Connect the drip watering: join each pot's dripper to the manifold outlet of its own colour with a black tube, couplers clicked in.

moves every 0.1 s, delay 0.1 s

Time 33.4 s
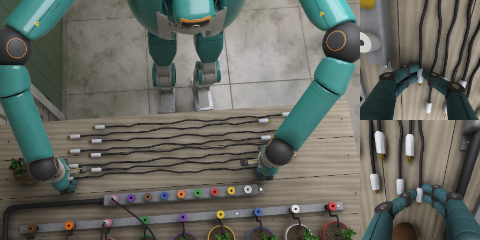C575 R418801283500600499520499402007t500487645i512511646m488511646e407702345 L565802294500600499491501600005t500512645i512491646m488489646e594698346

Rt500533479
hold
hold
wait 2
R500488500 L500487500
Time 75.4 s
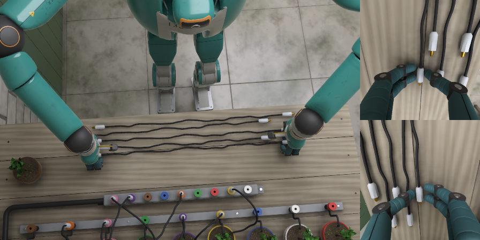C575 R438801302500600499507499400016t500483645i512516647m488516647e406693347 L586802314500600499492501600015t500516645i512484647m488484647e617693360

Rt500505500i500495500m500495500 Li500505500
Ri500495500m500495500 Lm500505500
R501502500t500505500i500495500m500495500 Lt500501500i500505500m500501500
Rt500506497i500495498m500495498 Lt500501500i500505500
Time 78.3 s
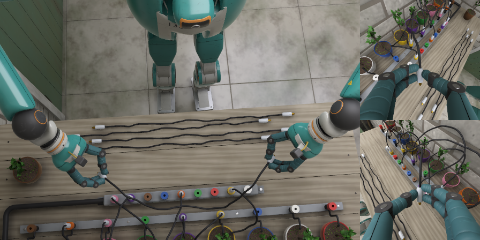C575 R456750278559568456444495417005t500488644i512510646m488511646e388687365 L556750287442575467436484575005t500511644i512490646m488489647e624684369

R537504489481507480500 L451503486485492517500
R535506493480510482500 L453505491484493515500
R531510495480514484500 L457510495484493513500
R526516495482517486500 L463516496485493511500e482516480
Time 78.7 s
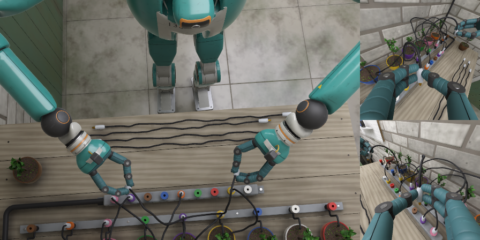C575 R472751272566534433432490427005t500488644i512510646m488511646e386707363 L535751281433550445431484570005t500511644i512490646m488489647e619690362

R522519494483519487500 L470520497485493509500t500472483i500524487m500526487e482524480
R517522492485522488500e524554484 L477525497486493507500t500477487i500520490m500521489e482529481
R511521490487524490500 L481523496486493505500t500477488i500519490m500521490
R508523490490526493500 L485525496487492503500t500478489i500519491m500520491
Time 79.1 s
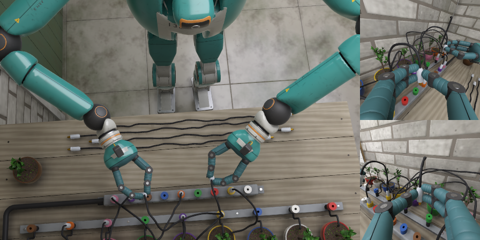C575 R479759268546504411412491454005t500488644i512510646m488511646e396731357 L523760280435528430425489565005t500511644i512490646m488489647e610701354

R505523490493528495500 L488525497488491502500m500520490
R503522489495528496500 L492524496488491501500t500478488
R502521488498529498500t500529483i500477488m500476488e552534489 L494524496489491500500
R500521487502529499500t500531480i500474486m500474486e555526489 L495524496490491500500
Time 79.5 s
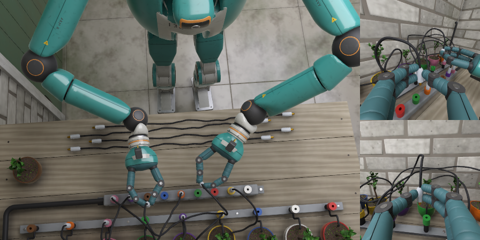C575 R480769263505493400400495495005t500488644i512510646m488511646e416749352 L518771278444513418417499556005t500512644i512490646m488489647e601716349

R499519485505528500500e556520492 L496523496490490499500
R498519485507526500500e556522498 L497523496491491498500
R497516486505516500500e539519503 L497519496495495499500
R496514488502506500500 L498515496
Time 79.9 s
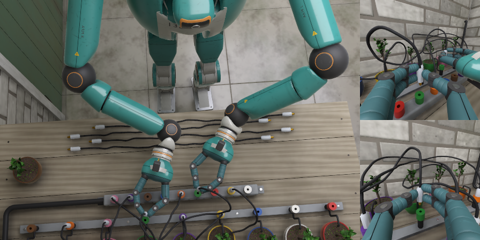C575 R479778257466501406406495534005t500488644i512510646m488511646e438758351 L517780276456502410411507544005t500512644i512490646m488489647e593729349

R496507492t500529482i500476487m500475487 L498508498500499500500
Rt500524486i500480490m500480490 L499502499
Rt500523488i500482491m500481491
hold
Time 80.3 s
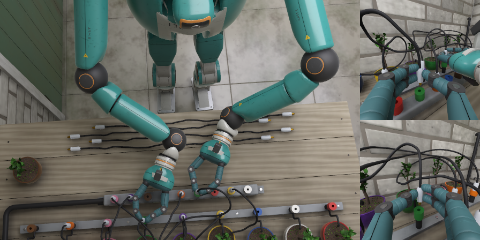C575 R477781255464501407407494536006t500488644i512511646m488511646e440759351 L516783275457502410410508543005t500512644i512490646m488489647e592731349

hold
hold
hold
hold
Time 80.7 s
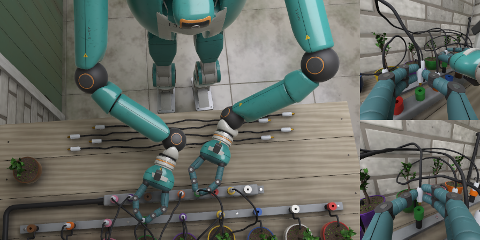C575 R477781255464501407407494536006t500488644i512511646m488511646e439759351 L516783275457502410410508543005t500512644i512490646m488489647e592731349

hold
hold
hold
hold
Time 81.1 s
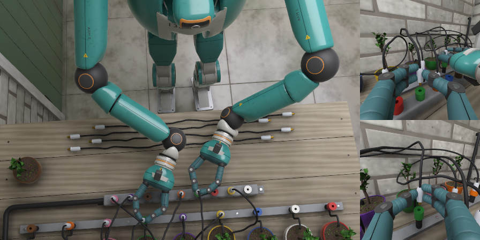C575 R477781255464501407407494536006t500488644i512511646m488511646e439759351 L516783275457502410410508543005t500512644i512490646m488489647e592731349

hold
R502504500500499501500 L500505500500501499500
R503507501 L501510500500501498500
R502509501 L501512500
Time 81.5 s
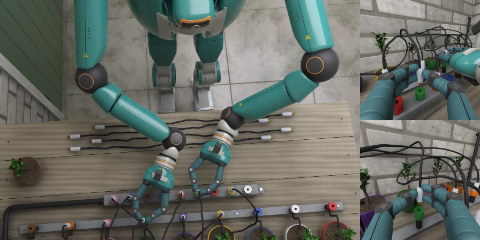C575 R478782255465501406407494535006t500488644i512511646m488511646e440759351 L517785275456502410410508544005t500512644i512490646m488489647e592732349

R500509500 L500510500
R500512500 L500512500
R500514500 L499513501
R500510500 L500509500
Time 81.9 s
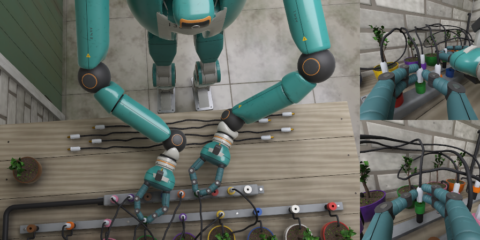C575 R478786255465501406407494535006t500488644i512511646m488511646e442761352 L517789275456502410411509544005t500511644i512490647m488489647e590735350

Rt500525486i500480490m500480490 Lt500475486i500522489m500523489
R500507499502500500500t500528484i500477489m500477489 L499508500t500472483i500524487m500525487
Rt500530481i500475487m500475487 Lt500469480i500527485m500528485
Rt500532480i500474486m500473486
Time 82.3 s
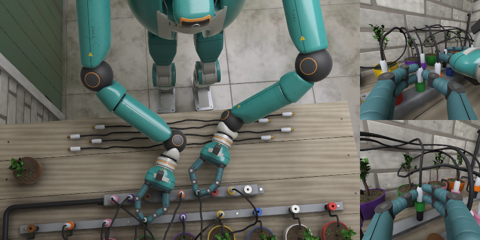C575 R478786255465500406407493535006t500489644i512511646m488511646e443761352 L517789275457501410410509543005t500511644i512489647m488489647e590736350

L500508500
R499510499503500499500 L500511500504501498500
R499513499505500499500 L500514500505501498500
R499516499505500499500 L500516499505500498500
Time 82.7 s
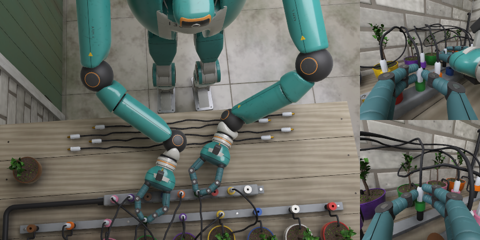C575 R478786255465501406407493535005t500489644i512511646m488511646e443761352 L517790275456502410411509544005t500511643i512489647m488489647e590736350

R499518499 L499518499
hold
L500517499
R500512499503500499500 L500513499
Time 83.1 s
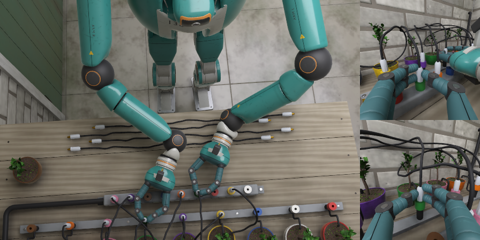C575 R478787255465501406407493535005t500489644i512512646m488512646e444761353 L517790275457502410410509543005t500511643i512489647m488489647e589736350

R499507499502500499500 L500508499502501499500
R499504499501500500500 L500504499
R500501499e496497498 L500502499501501500500
R500500499500500500500e498496498 L500501499
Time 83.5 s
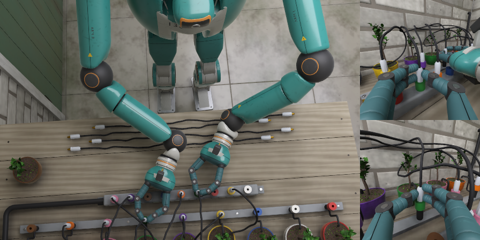C575 R478786255465501407407493535005t500489644i512511646m488512646e442761352 L517790275456502410411509544004t500511643i512489647m488489647e591736349

Re499497501 L499500499e497496500
R499500499 Le496496500
L499500499500500500500
hold
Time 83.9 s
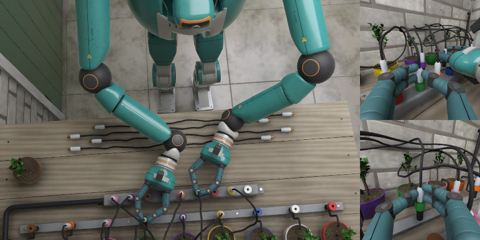C575 R478786255465501406407493535005t500489644i512511646m488512646e442761352 L517789275456503410411509544004t500511643i512489646m488489647e591735349

hold
R500501499t500530480 L499501499t500470481i500526485m500527485
R500502500t500523487i500480491m500480490 L500502500t500478488i500519490m500520490
Rt500507497i500494497m500493497 Lt500493497i500506496m500507496
R501502502t500495501i500504500m500503500 L500502502t500505502i500496500m500497500
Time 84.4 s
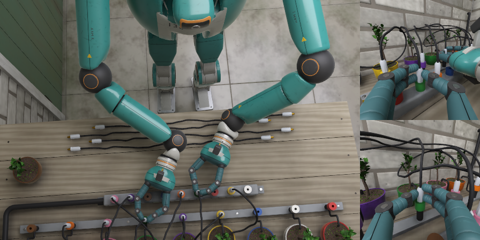C575 R478786255465501407407493535006t500489644i512511646m488512646e442761352 L517789275456502410411509544005t500511643i512489646m488489647e590735349

R503501507t500494501i500505500m500504500 L503501507t500507502i500495500m500495500
R506500515500499500500t500494501i500505500m500504500 L507499516501499500500t500507502i500495501
R509498529500494501500t500496501i500503501m500503500 L514496530505501500500t500504501i500497501
R512492538500488503500t500499500m500501500e466504509 L519489538508505499500t500501500i500499500m500499500
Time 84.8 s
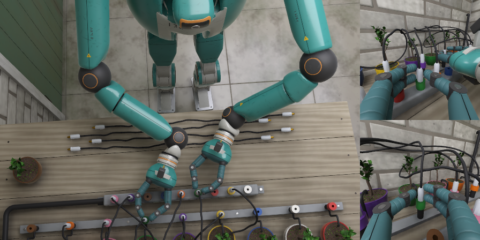C575 R480785260466500406406493534016t500483645i512516646m488516647e438762354 L519788280456504410411509544016t500518646i512484647m488484647e596732351

R509486534499481504500e454494507 L516480532510508499500t500499500
R505484524498475505500i500499500e447484506 L511478521511509498500
R501483517499472506500e445474505 L508477514511510497500
R500481514501472507500e446465504 L508477511512510497500
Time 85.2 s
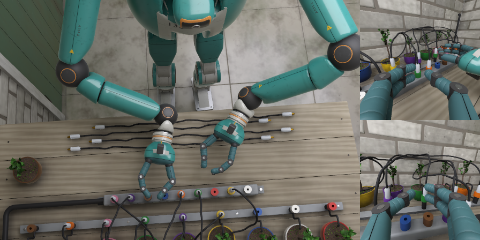C575 R485778273497497400401487503017t500483645i512517647m488517647e416756357 L525779292447518417416504555016t500517646i512484646m488484647e610714354

R497479513503472507500e448458505 L510477511512510497500
R494481513504472508500e451452508 L512479511512510497500
R489482514506473510500 L516480512512510496500
R485483515509474511500 L519482512512509495500
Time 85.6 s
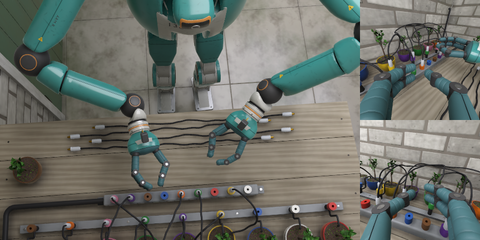C575 R484769279538504408411477462017t500483645i512516647m488516647e395735360 L530769297436534431426496567016t500517646i512484646m488484647e619697361

R482487516511476512500 L521487513512509494500
R481490516512477513500 L522490514512509493500
R480492517513478513500 L524492514512509492500
R478493517514479513500 L525494514511509491500
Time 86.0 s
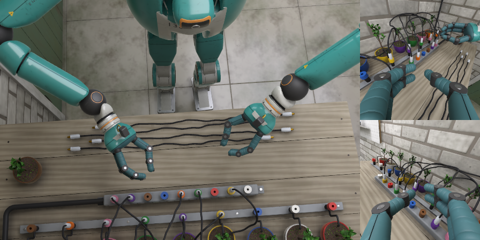C575 R477763286565527429436471429017t500483645i512516647m488516647e383713368 L539764304432551448435490575016t500517646i512484646m488484647e628688372

R477495517516479514500 L527496515509510490500
R477496518516480515500e497469507 L528496516508511489500
R477497520516482516500e500475504 L529498516508511489500
R475499521516484518500e503477501 L529499517507512488500
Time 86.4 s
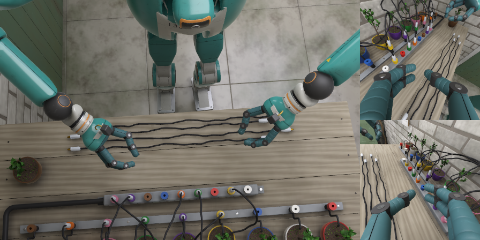C575 R467762295573556460466479408017t500483645i512516647m488516647e381699372 L551762311435567466445489583016t500517646i512484646m488484647e634686380

R475497521515485520500e505479498 L531498518506513487500
R475499521515487522500 L532500519506513485500
R474502523514490524500 L533503520506512483500
R473502524512491526500 L534501520505512482500
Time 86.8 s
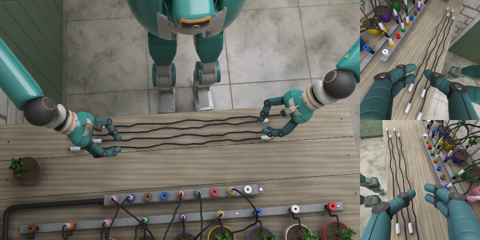C575 R455762306556582490490494401017t500483645i512516647m488516647e383690371 L565762320446582484460491591016t500517646i512484646m488484647e636682386

R472506527510492527500 L536504522505512480500
R471511528507493527500 L539509524505512477500
R470522528503494525500 L540520525504512475500e498492502
R472534526500495522500 L537532523502512476500e496496496
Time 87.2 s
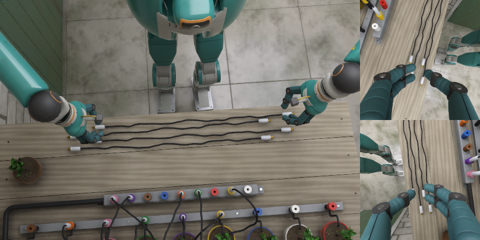C575 R441766318520598505500505400017t500483645i512516647m488516647e384687371 L583765330473596498476495597016t500517646i512484646m488484647e636679389

R482546518496495515500 L524546516500512480500e494506484
R492552509494495508500 L512555508498511486500e490512474
R497546504496497504500 L505549504499507492500
R499529501 L501531500
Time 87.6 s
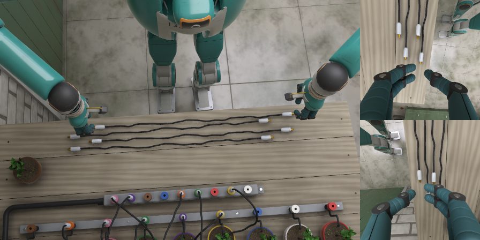C575 R433786325500600500506500400017t500483645i512516647m488516647e385692368 L593786337499600500492500600016t500517646i512484646m488484647e632683380

R500515501 L500516501
hold
hold
hold
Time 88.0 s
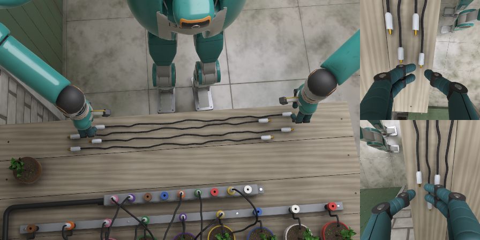C575 R433792325500600499507499400017t500483645i512516647m488516647e385694367 L593792337500600499492501600016t500517646i512484646m488484647e632685378

R512509501500499499500 L489509498
R522516502501499499500 L480517497
R517517501 L486517498
R505513500e506504492 L496513499
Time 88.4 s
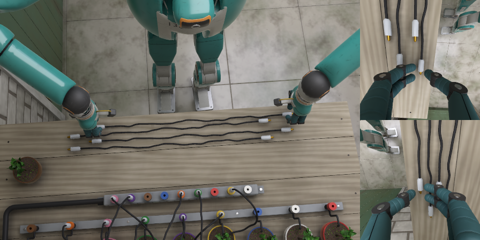C575 R439796325501600500508500400017t500483645i512516647m488516647e388698362 L588797336500600500492500600016t500517646i512484646m488484647e629688373

R500510501 L499510501
R500508499 L500509502
R500508499 L500508500
R500507499 L500507500
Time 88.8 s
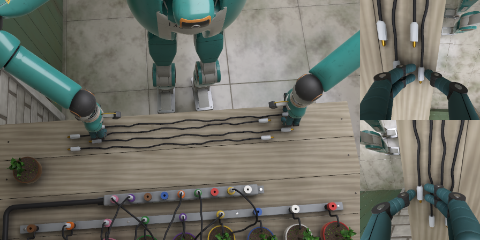C575 R440801325501600500507500400017t500483645i512516647m488516647e390699360 L587801336500600499492501600016t500517646i512484646m488484647e628690371

hold
L500503500
hold
Ri500501500 Lm500501500
Rt500503500i500496500m500497500 Lt500497500i500504500m500505500
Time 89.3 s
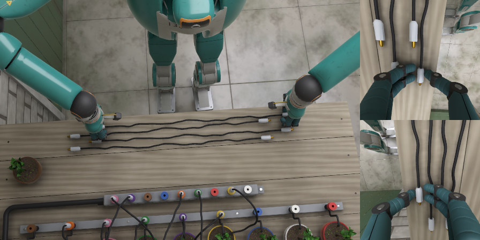C575 R440801325501600499508499400016t500483645i512515646m488516646e390699360 L587802336500600500492500600015t500516645i512484646m488483647e628690371

Rt500504500m500496500 L501502499t500496500
L501501499i500505500m500505500
Rt500504500i500495500m500496500 Lt500501500i500505500m500505500
Rt500499500i500495500m500501500 Li500505500m500501500
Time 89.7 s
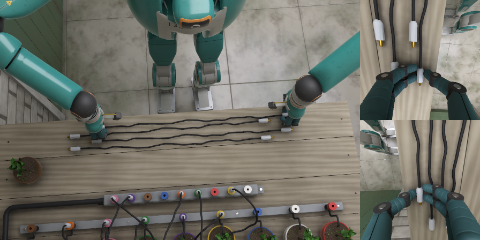C575 R440801325501600500508500400011t500485645i512512647m488513646e390699360 L587802336500600500492500600010t500515646i512488647m488487647e628690371

Rt500501500i500499500m500499500 Li500505500
Rt500514494i500491496m500490496 Lt500499500i500501500m500502500
Rt500527486i500481490m500480491 Lt500485494i500509495m500511495
Rt500534478i500474485m500473486 Lt500473486i500518490m500521490
